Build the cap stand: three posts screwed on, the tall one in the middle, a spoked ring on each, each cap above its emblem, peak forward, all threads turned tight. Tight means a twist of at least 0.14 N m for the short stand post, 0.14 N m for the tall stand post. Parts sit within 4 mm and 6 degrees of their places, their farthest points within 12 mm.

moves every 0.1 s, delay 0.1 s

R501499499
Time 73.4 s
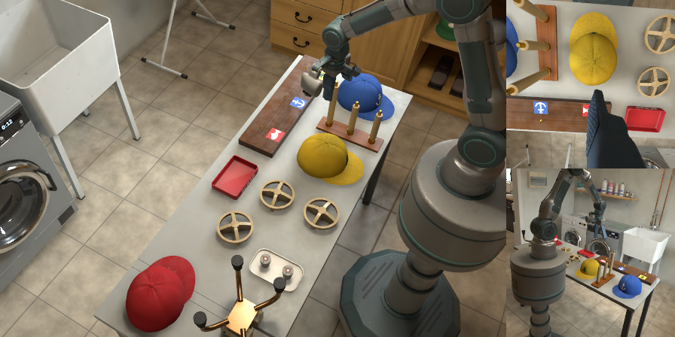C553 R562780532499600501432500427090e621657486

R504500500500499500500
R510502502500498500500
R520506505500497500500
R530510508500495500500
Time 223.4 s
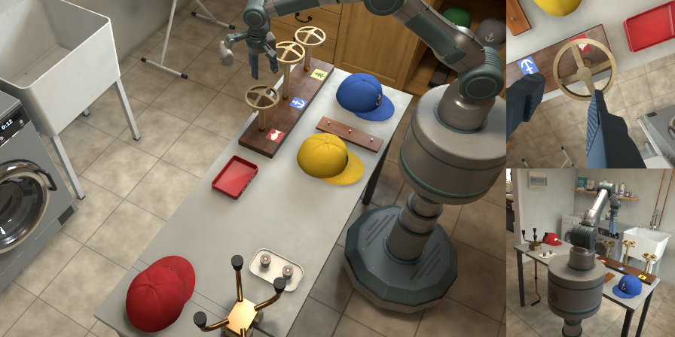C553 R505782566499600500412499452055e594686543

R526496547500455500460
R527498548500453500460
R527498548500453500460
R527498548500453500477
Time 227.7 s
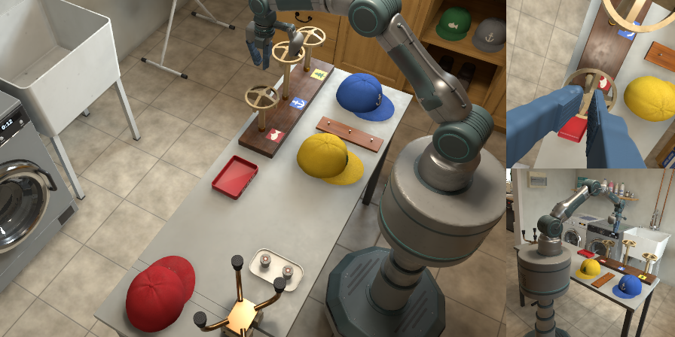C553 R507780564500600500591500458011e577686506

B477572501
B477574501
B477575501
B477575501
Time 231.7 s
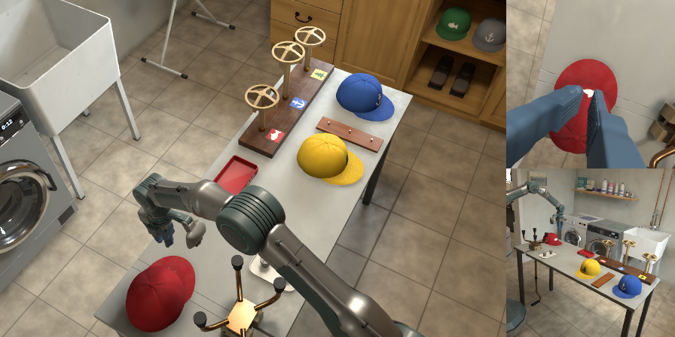C553 R437821419500600499590500457011e500706368

R501517499
R501506500
hold
hold
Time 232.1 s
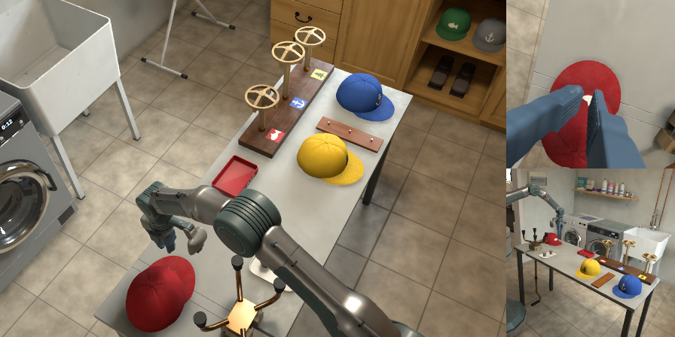C553 R437826419500600500590500457011e499709369

hold
R501499499
hold
hold
R501499498
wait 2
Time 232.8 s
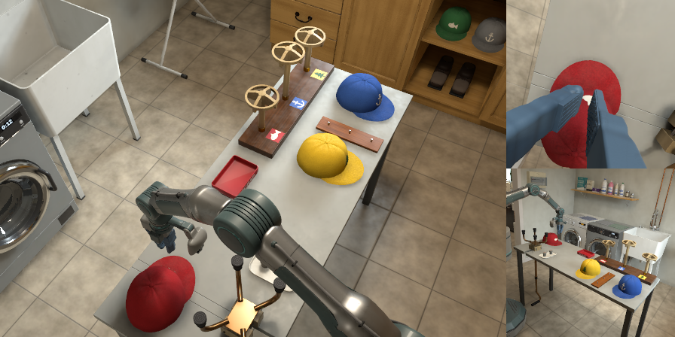C553 R437826419500600500590500457011e499708369

hold
R501505500
R501514500
R501527500500499500500
R501535500
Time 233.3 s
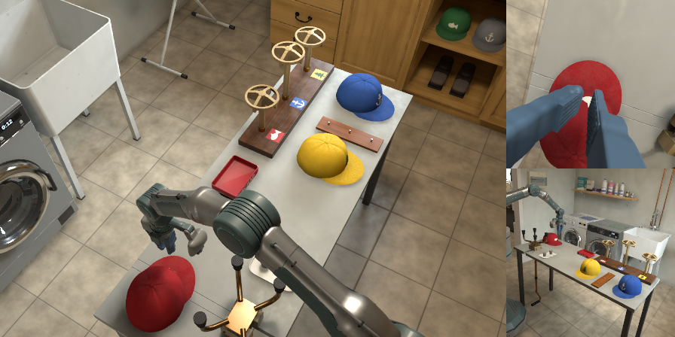C553 R437830419500600500590500457011e498713370

R502539500
R502537499501500500500
R501534499
R501530499
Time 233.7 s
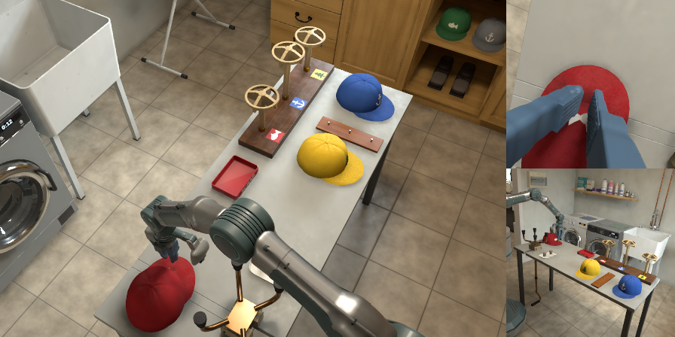C553 R437846419500600500591500458011e495724372

R501522499
R501513500
R501505499
hold
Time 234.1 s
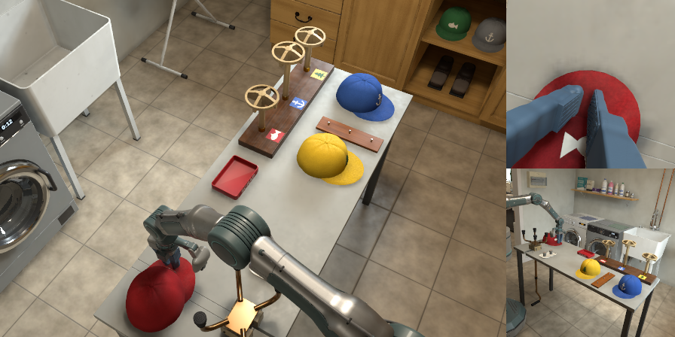C553 R437855419500600500591500457011e494730373

hold
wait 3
R501499500
R501500500
R504501503500501500500
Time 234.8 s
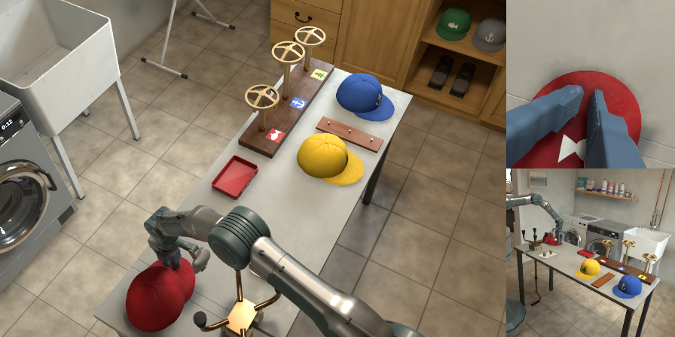C553 R437855419500600500591500457011e494730373

R507500507500502500500
R512500513500505500500
R516500518500507500500
R519501522500508500500
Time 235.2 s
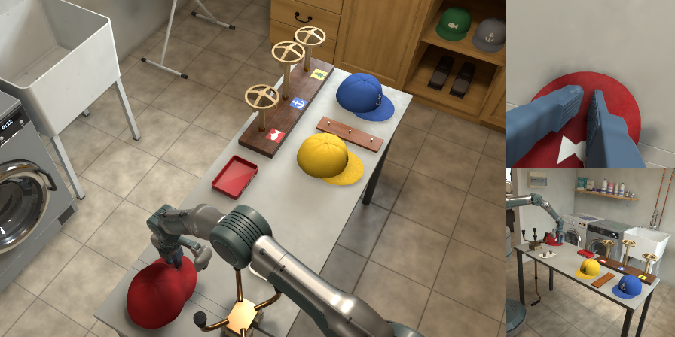C553 R440856423500600500588500453011e496730376

R520500523500508500500
R522500523500508500500
R523500521501508500500
R524500521501509500500
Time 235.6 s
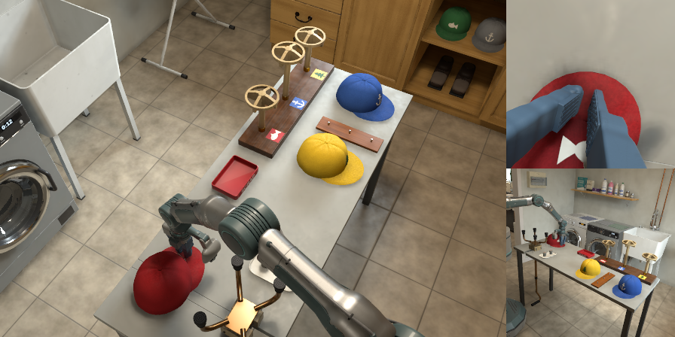C553 R448856432500600500582500443011e501731381

R524500520500509500500
R524500520500508500500
R525500519501508499500
R525500518501508499500
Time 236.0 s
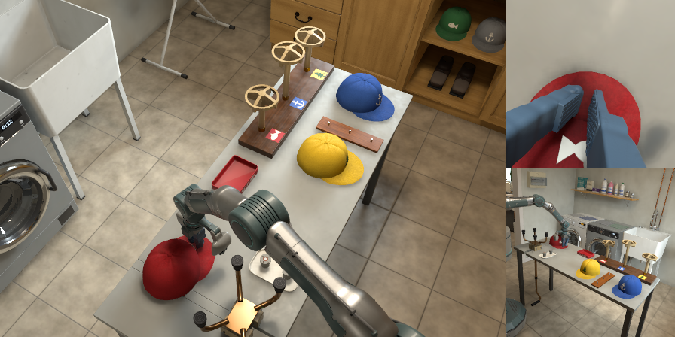C553 R458856441500600500575500434011e507730386

R526500517500509500500
R527499517500509500500
R527499516501508500500
R527500515501508499500
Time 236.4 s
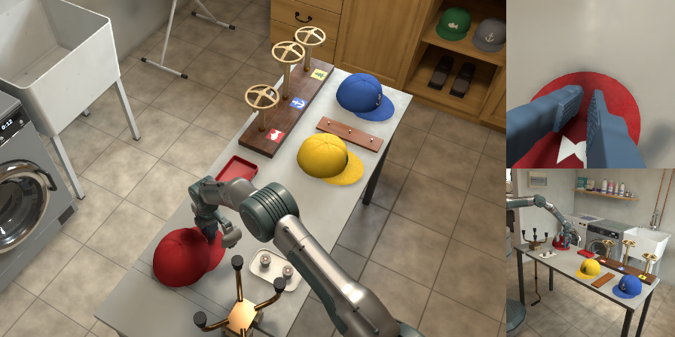C553 R468856448500600500566500425011e513729390

R528500513500509499500
R529500513500509499500
R528500512500508500500
R529500511500508500500
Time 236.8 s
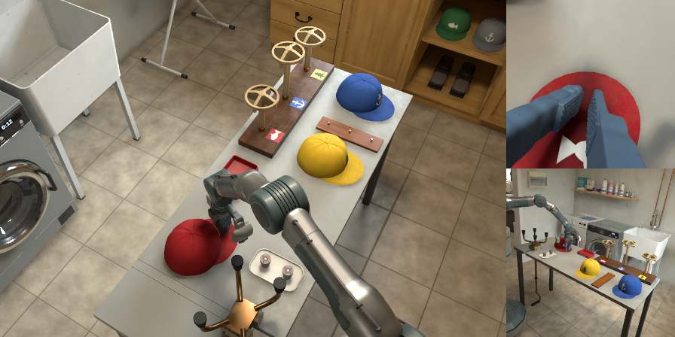C553 R479856454500600500557500418011e519728394

R529500510500508500500
R529500510501508499500
R530499509501509499500
R530500507500509499500
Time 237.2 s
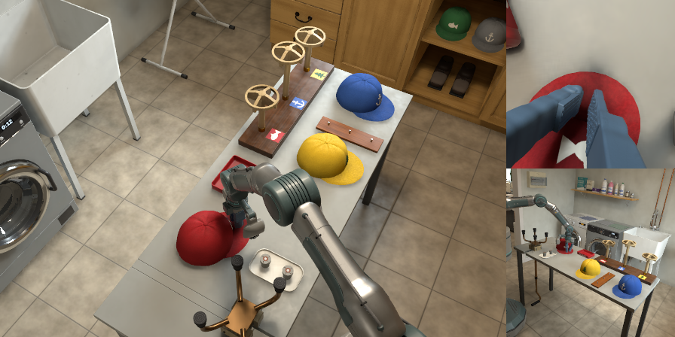C553 R491856459500600500547500412011e525726398

R531500506500509500500
R530500505500508500500
R531500505500508499500
R531500504500508499500
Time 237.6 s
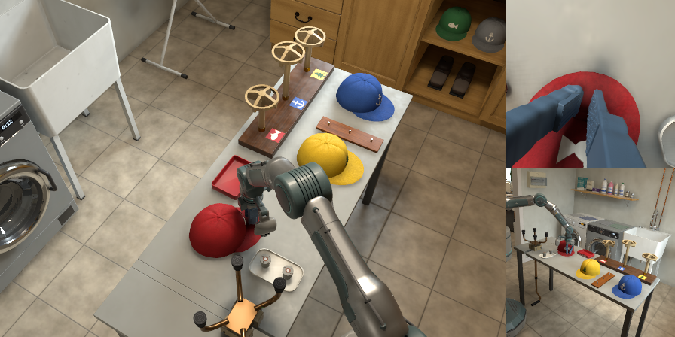C553 R503856462499600500535500407011e532724401

R530500503501508499500
R531500502501508499500
R531500501500508499500
R532500500500509500500
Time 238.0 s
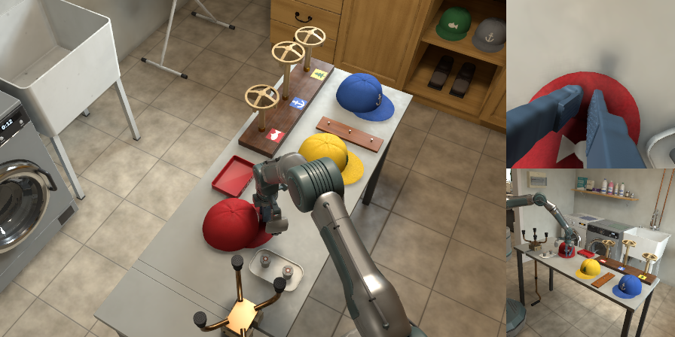C553 R515856463500600500524500403011e539721403

R531500499500509500500
R531499498500508499500
R531499497500508499500
R531500496500509499500
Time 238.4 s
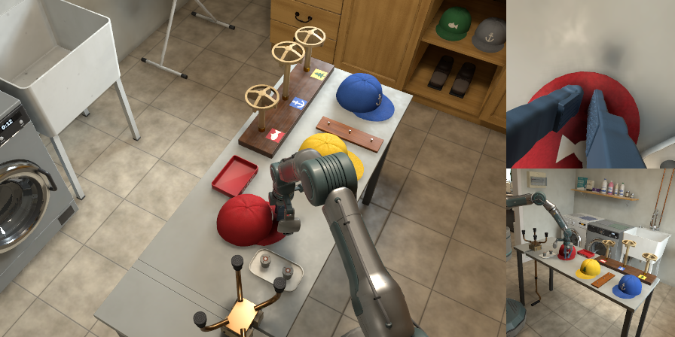C553 R528856463500600500513500401011e546718404

R531500495500509499500
R530499494500510499500
R530499492500512500500
R529500488500515500500
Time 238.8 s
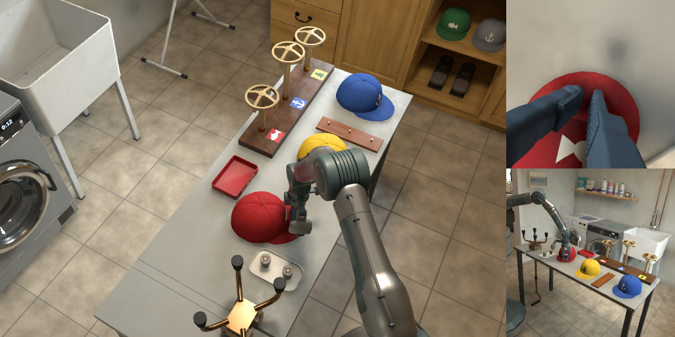C553 R540856462500600500498500400011e553715405

R528500485500517499500
R526499482500518499500
R525499481500518499500
R525499480500517499500
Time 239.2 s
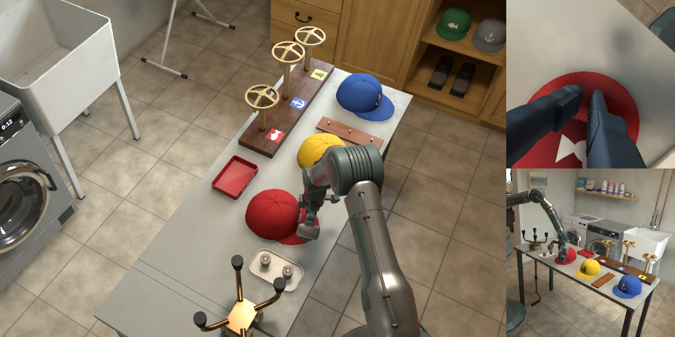C553 R551856456500600500475500403011e559711404

R524500480500515500500
R525500480500511500500
R525499482499506500500
R526499484499503499500
